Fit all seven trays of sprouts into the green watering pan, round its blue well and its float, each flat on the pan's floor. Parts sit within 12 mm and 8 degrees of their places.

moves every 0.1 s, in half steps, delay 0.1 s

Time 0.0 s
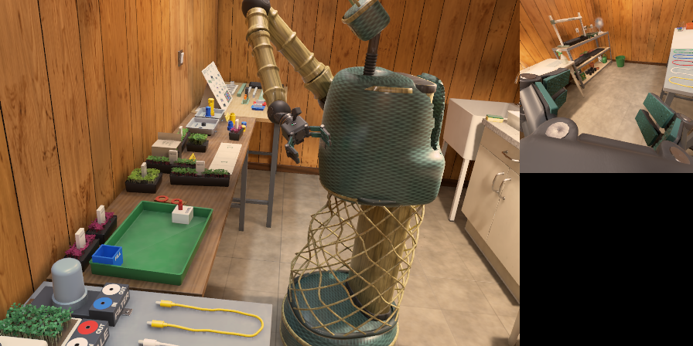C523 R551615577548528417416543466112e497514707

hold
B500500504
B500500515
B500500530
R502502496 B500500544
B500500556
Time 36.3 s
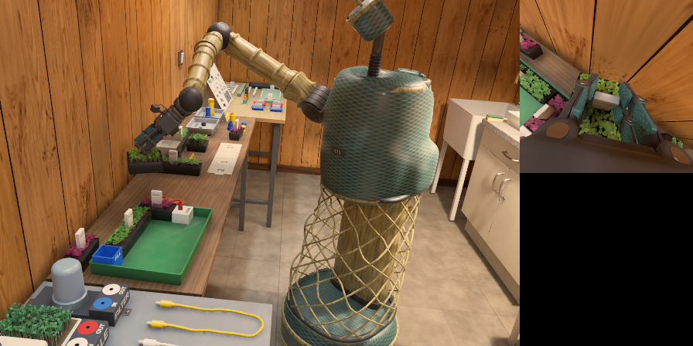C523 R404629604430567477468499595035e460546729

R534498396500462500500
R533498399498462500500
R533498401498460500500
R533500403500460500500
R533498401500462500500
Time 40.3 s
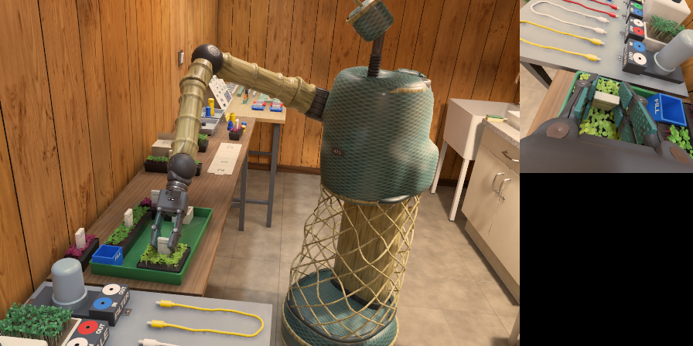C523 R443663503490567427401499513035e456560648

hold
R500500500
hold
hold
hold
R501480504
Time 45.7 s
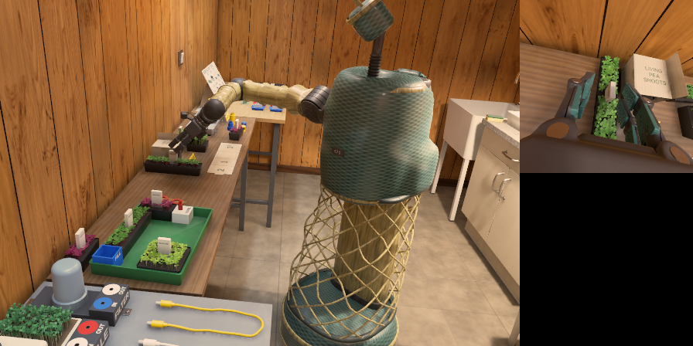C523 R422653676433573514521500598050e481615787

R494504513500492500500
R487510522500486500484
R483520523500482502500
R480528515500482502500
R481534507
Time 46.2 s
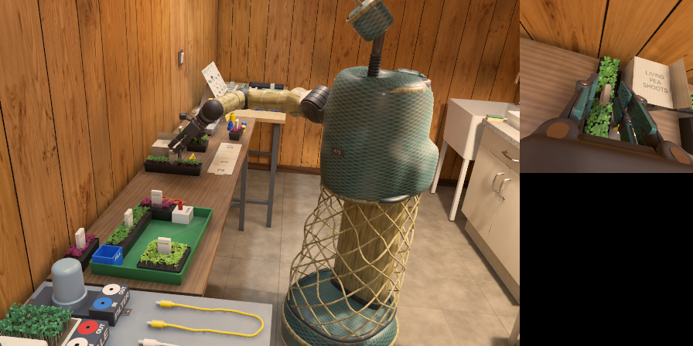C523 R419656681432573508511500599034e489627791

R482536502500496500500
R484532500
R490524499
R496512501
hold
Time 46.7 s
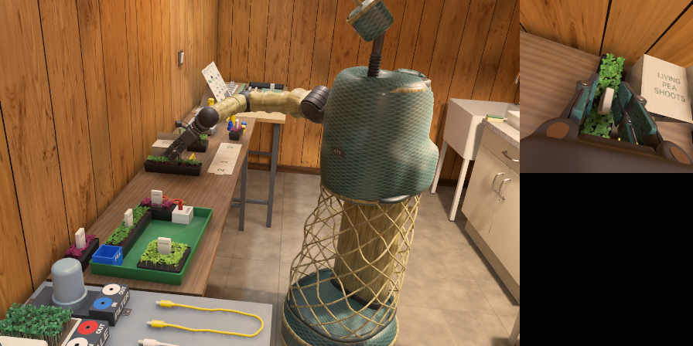C523 R414665682432573505508500600034e492631792

hold
R502498498500500500474
hold
hold
hold
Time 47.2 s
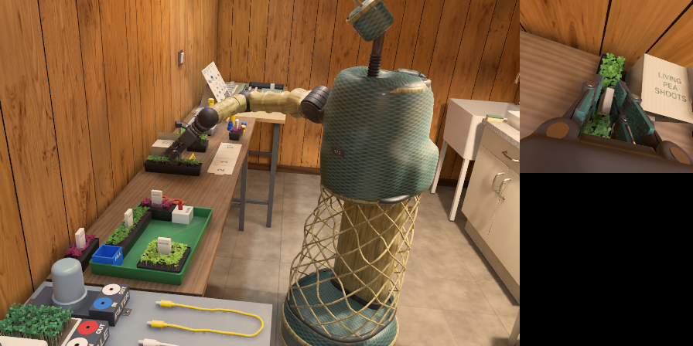C523 R414665682432573505508500600013e492631792

R500498500
hold
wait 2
R502482498
R502462498
R502442500
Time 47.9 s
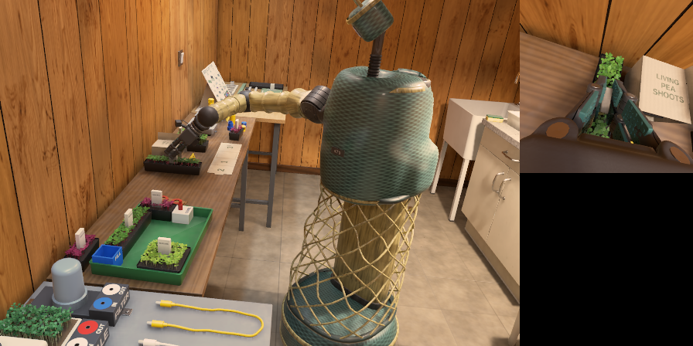C523 R414662681432573505507500600012e492631792

R502426500
R503410496
R503400490500500502500
R508404473500496502500
R517414449500490502500e461420481
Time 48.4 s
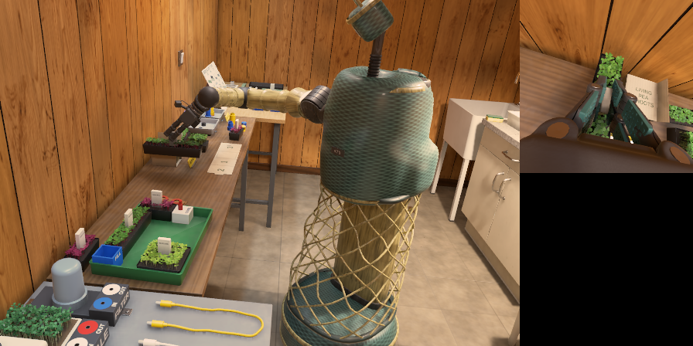C523 R415640680432573505507500600012e488626791

R524440424500482502500e458408473
R530466407500474500500
R531484401500470500500
R533496399500468500500
R532498397500466500500
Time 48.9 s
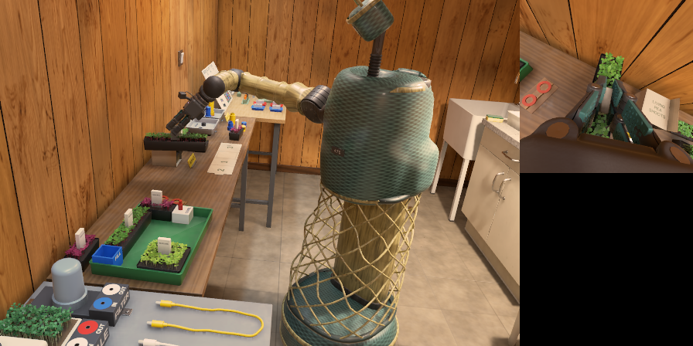C523 R422629657432572491486500599012e477603783

R532496397500464500500
R535498398498464500500e471436451
R533498401498464498500e471446451
R531498403500462498500e473446449
R531498403500462500500e476438445
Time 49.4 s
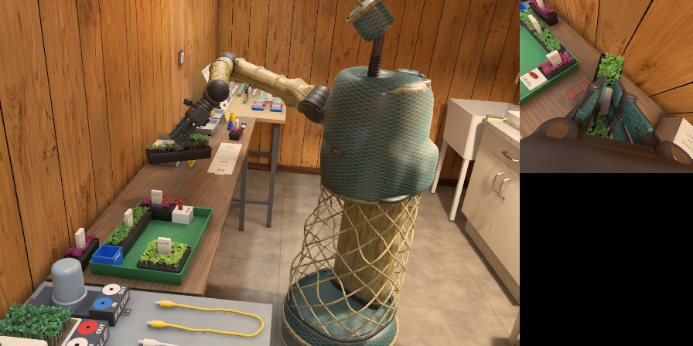C523 R430629629439573469455500589012e468582769

R532498405498462500500e482436442
R532496405498462500500e482442440
R532498405498462500500e480452438
R530498405500464500500e477460433
R529498403500464500500e478460428
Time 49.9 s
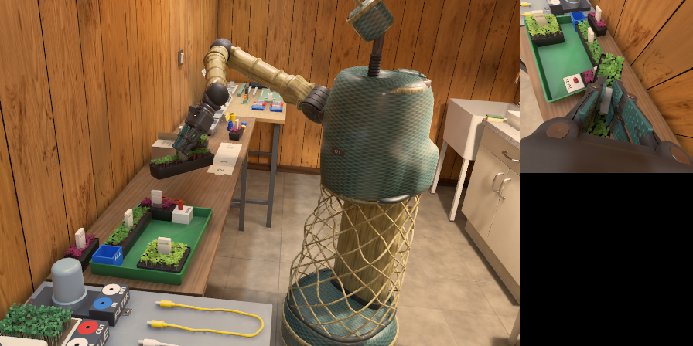C523 R439629603453573450427500568012e461566752

R531496401498462500500
R533496401498462500500
R533496401498464500500
R531496399498466500500
R531498399500468500500
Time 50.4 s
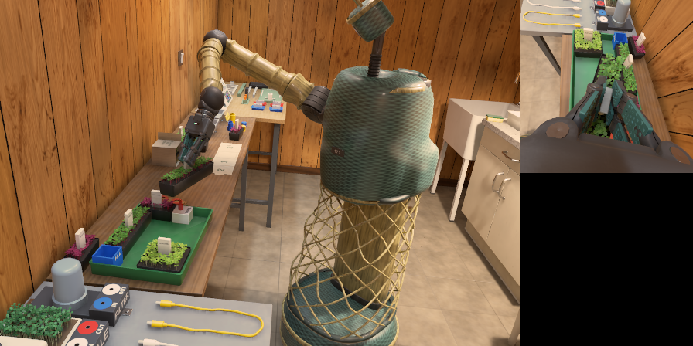C523 R448629575473573437408501540012e456555730

R531502401500470500500
R528512405498472502500
R522530424498478502500
R515546446498484500500
R508550469498490500500
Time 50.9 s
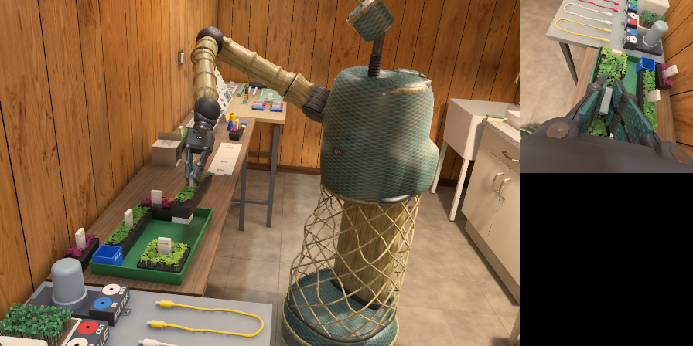C523 R456635551489573432401500516012e453550705

R502546488
R500534498500500500500
R500522500
R500512500
R500506500
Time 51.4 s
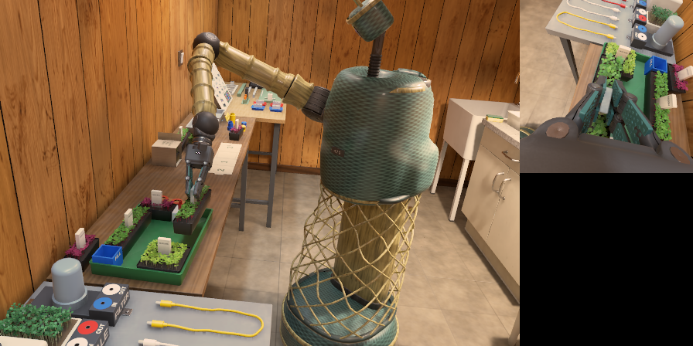C523 R456645548492573432401501513012e450555697

hold
hold
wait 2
R502512502
R502528502500500502500
R500536500e489526493
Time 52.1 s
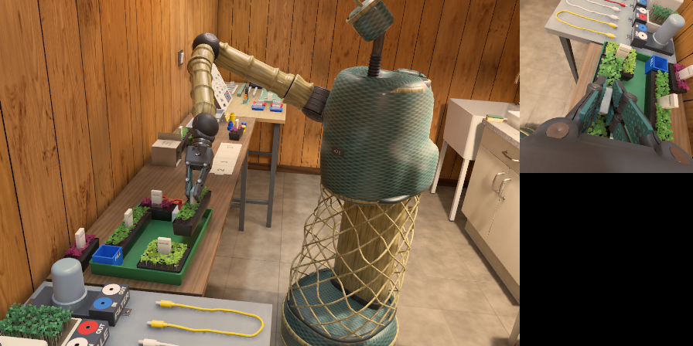C523 R456646548491573432401500513012e449556697

R500534500e489528495
R502534502
R502534502
R502532500
R504532499
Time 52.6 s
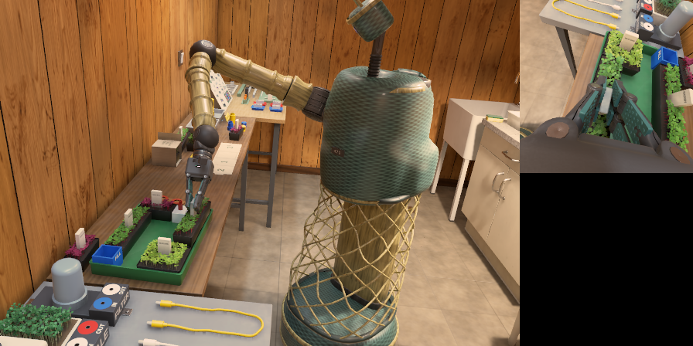C523 R456656548491572432401500513012e447563695

R504524501
R502516502
R502506500
R502500500
hold
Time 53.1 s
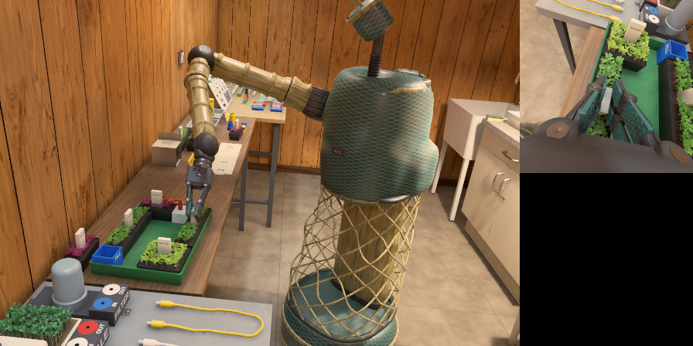C523 R456663548491573432401500513012e445567694

hold
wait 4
R502498500500500500520
hold
hold
hold
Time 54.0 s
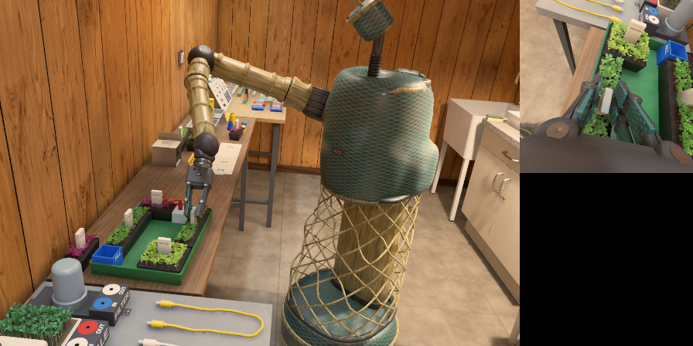C523 R457663548491572432401499513030e445567694

hold
hold
hold
R503480506
R502458512500500500518
R502436518500504500500
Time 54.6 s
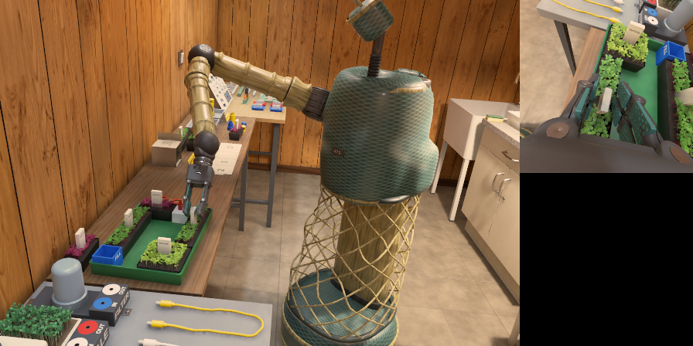C523 R457660549491572432401499513032e446566695

R502424526500508500500
R489424554502520500500
R477434584502530500500
R456460607500538500500e513514613
R439488619500544500500
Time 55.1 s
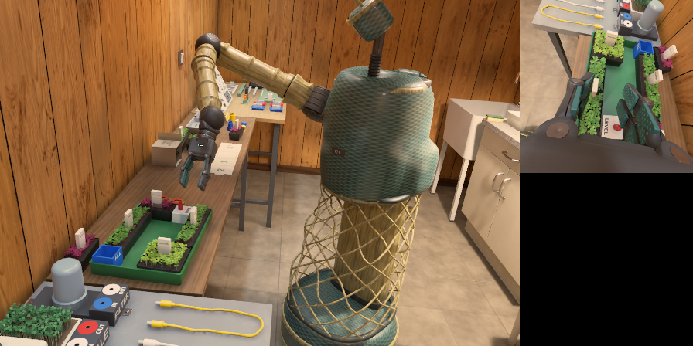C523 R453641564479572434405500530050e450557711

R440502625502546500500
R452502626502548500500
R462502624500550500500
R466502622502552500500
R468502619502552502500
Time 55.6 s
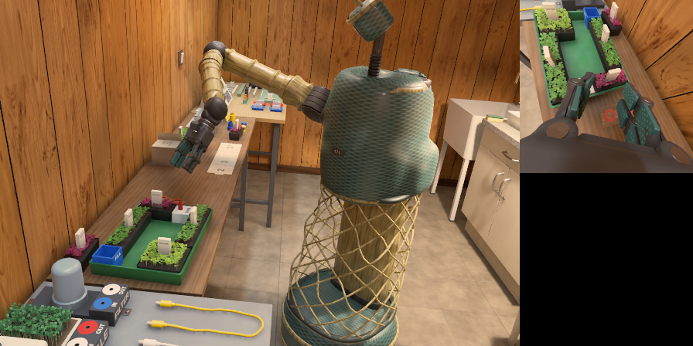C523 R439641598453572449427501568050e455567741

R471504617502550502500e524546571
R477502614502550500500e525546563
R481502614502550500500e526542557
R485500613502550502500e526546555
R489502612502550502500
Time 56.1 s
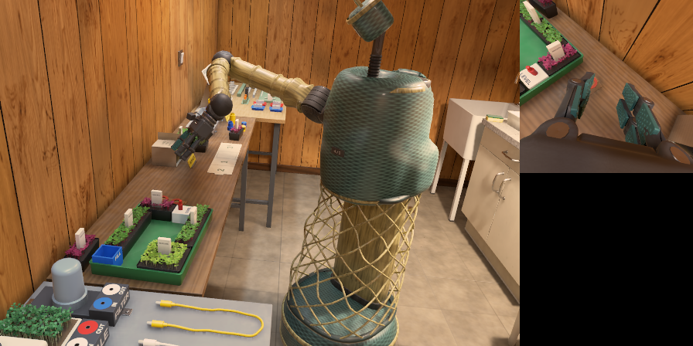C523 R433641630436573475465501594050e463580761

R493502614502552500500
R497502613502552500500
R499502613502552500500
R503500615504550499500
R508500616504550501500
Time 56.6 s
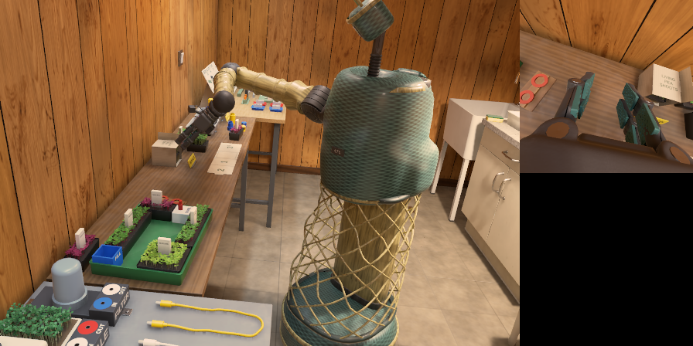C523 R431641661432573507511501599050e472595776

R511500612502550502500
R511500583502538500500
R509502555502524500500
R507500539504518501500
R507500537502518500500
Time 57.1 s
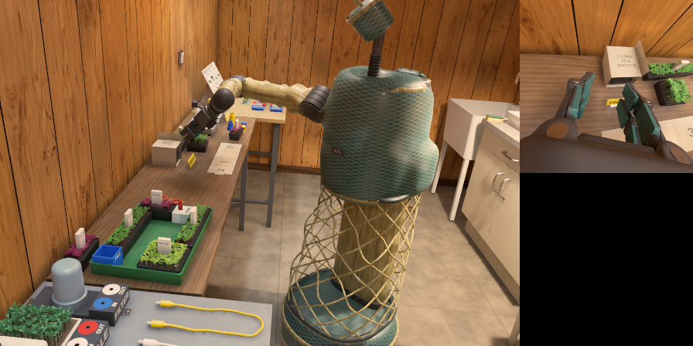C523 R434642684438573529543501590050e481611787

R507500539502518500500
R505498538502516500500e516514516
R506498529502514500500e512496515
R507500521502510500500e510488513
R504500516500508500500e507484507
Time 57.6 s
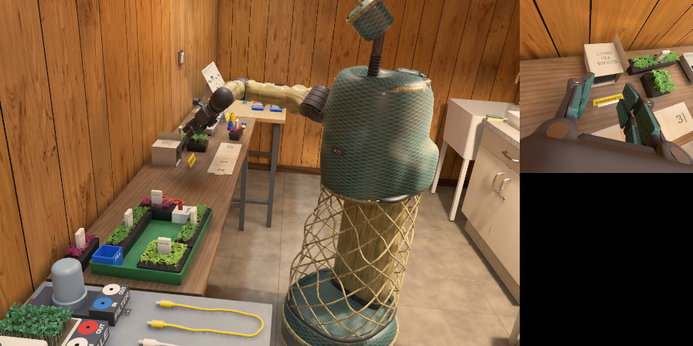C523 R436642694443573538555500583050e485615790

R504500516500508500500e507482507
R504498518500506502500e512482511
R504498518500506502500e511484509
R506500515502506500500e507486509
R504498516502508500500e505486507
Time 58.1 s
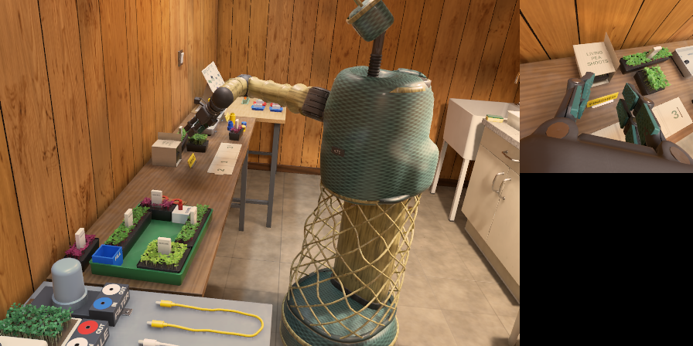C523 R437642698445573541560500580050e488611793

R504498516500508500500e507484507
R506498515500506500500e509486509
R506498515500506500500e509488509
R504500518500508500500e509490509
R504500518500508500500e509490509
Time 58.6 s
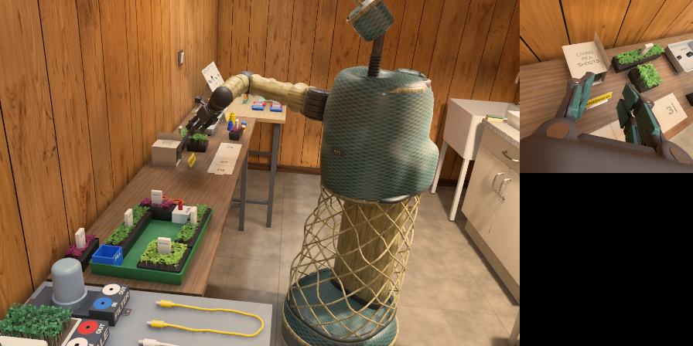C523 R438642703448573545565500576050e491607795

R504500516500506500500e509488509
R507498519500508500500
R510498533500514500500
R514498545500518500500
R515498550502518500500e537456523
